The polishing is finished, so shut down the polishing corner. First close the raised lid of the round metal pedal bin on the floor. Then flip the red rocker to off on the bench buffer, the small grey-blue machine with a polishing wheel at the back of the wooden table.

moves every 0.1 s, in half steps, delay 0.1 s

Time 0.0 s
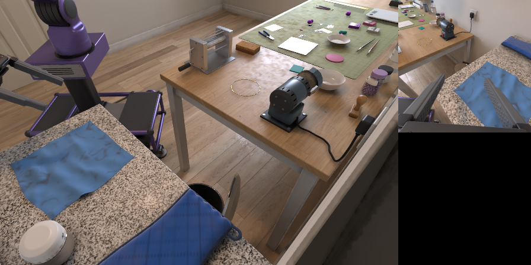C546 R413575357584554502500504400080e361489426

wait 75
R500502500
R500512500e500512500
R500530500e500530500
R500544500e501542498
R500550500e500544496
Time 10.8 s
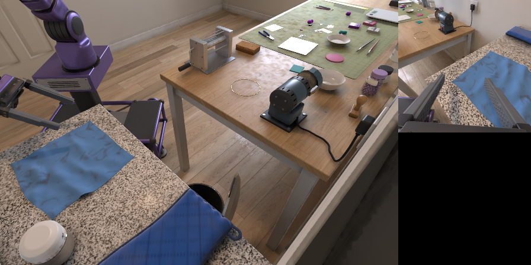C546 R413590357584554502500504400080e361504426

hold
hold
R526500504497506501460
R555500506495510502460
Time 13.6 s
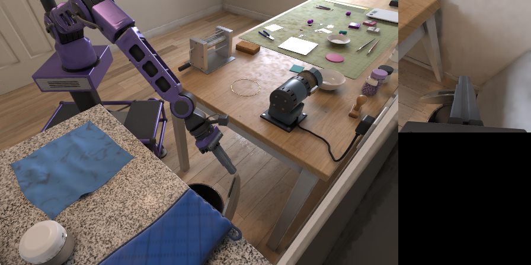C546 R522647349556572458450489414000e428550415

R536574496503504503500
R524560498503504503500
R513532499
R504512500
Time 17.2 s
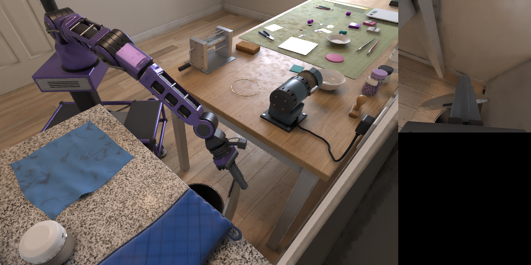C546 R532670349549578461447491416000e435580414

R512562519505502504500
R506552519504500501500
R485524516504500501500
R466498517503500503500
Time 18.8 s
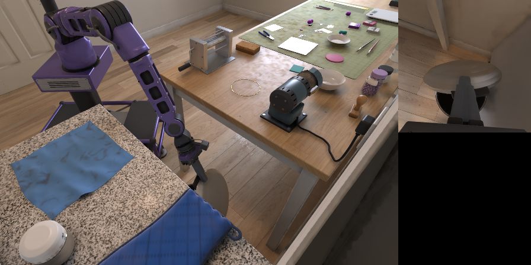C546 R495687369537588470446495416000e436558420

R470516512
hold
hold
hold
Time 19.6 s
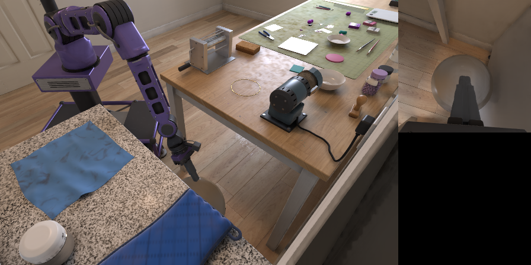C546 R492686372536589471445495416000e436554421

R535414526499502497500
R539406528499502497500
R540406530501504498500
R538406525499504497500e482440525
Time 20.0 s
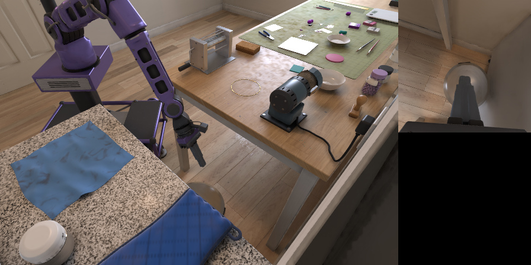C546 R498670377537588470444495417000e434543425

R542406529499502497500e486446531
R546408532499504497500e485452528
R547412533500504496500e487460527
R556416538500504496500
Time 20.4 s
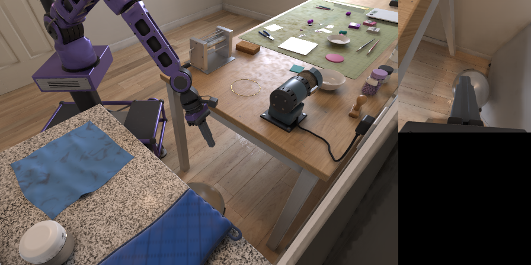C546 R507650383538587469442496419000e430531431

R559422542500504496500
R567436549498504495500
R572448553498506495500e519498535
R577466561498506495500
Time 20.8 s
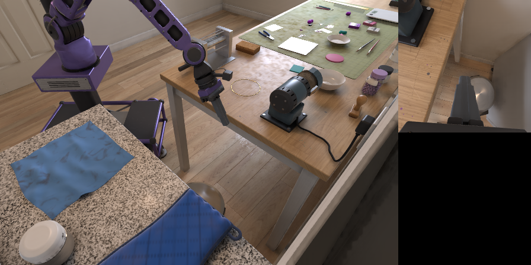C546 R522632394540585466439498421000e431526440

R579480562498504495500
R578496566498504495500
R573504562500504496500
R563508558500502496500
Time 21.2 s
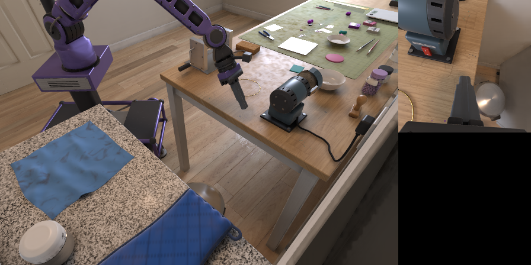C546 R536628405541584464436499423000e437530447

R554510548499502497500
R548512544499502497500
R538514534499502497500
R521506519
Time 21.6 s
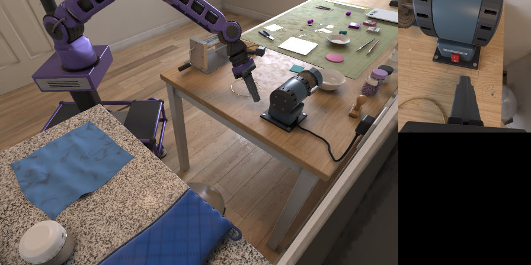C546 R550631418542583463435500424000e446540454

hold
hold
hold
hold
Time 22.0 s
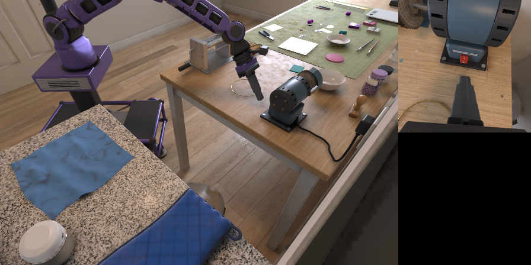C546 R552631419543582463434500424000e446541455

hold
hold
hold
hold
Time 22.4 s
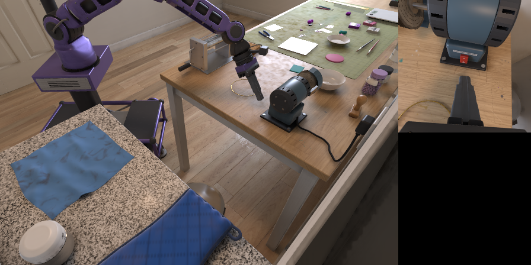C546 R551631419543582463434500424000e446541455

hold
hold
hold
hold
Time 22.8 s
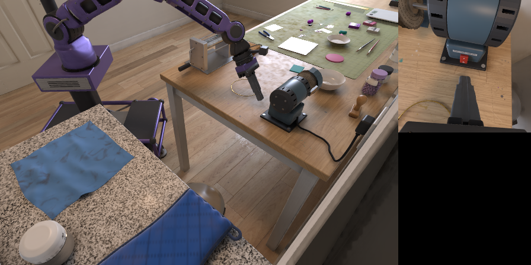C546 R551631419543582463434500424000e446541455

hold
hold
hold
hold
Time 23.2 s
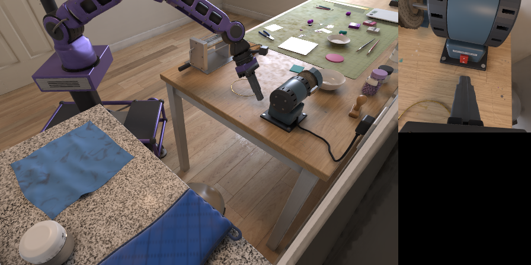C546 R551631419543582463434500424000e446541455

R503502499
R515506495
R529512492
R532514489
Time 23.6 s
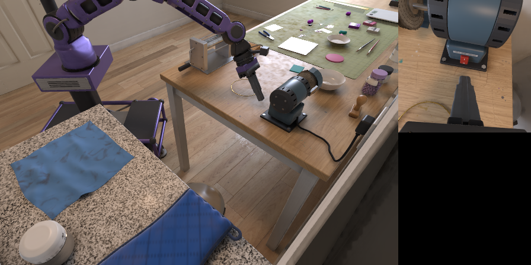C546 R554632418543582463435500424000e448545454

R528512487
R522508487
R513508488
R510506491
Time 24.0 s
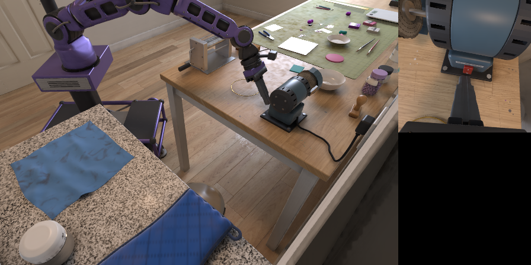C546 R559634415543582463434500425000e451553452

R509504493
hold
hold
hold
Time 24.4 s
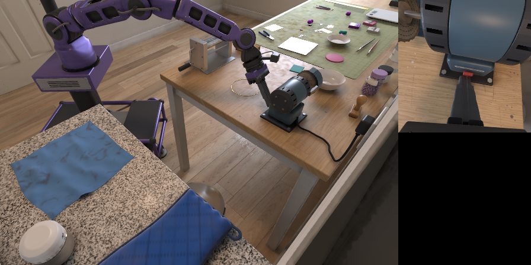C546 R560635414543583463434500425000e451555451

R489490513
R472478530498500499540
R456462543498500499540
R446456546500500500540
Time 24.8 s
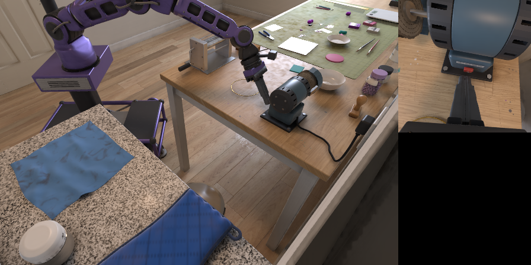C546 R557633418543582462434500424006e450549453

R442452546500500500540
R444454547500500500540
R455462541502500501531
R466470528e474460524
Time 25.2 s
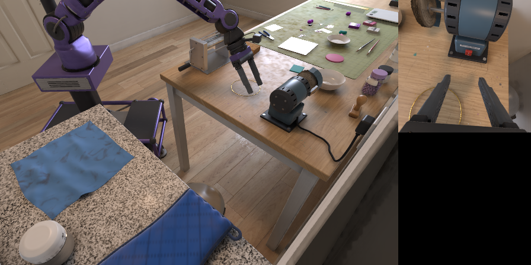C546 R544622429544581462435500424071e439527461

R482486514e487480517
Re496494505
R498502499
hold
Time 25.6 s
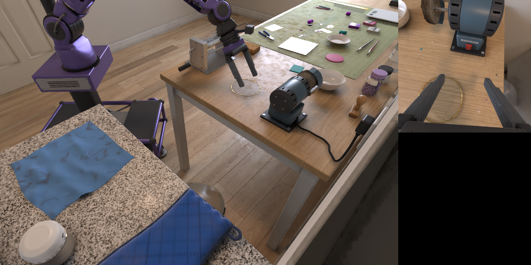C546 R541619432544582463435500424080e438524464

hold
hold
hold
hold
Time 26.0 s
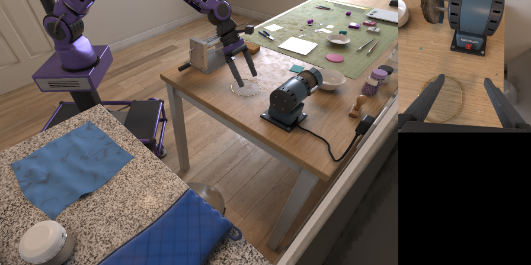C546 R541619432543582463435500424080e438524464

hold
hold
hold
hold
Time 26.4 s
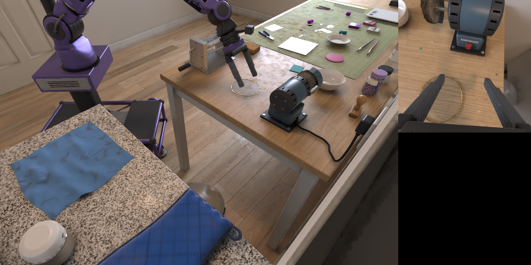C546 R541619432543582463435500424080e438524464

done
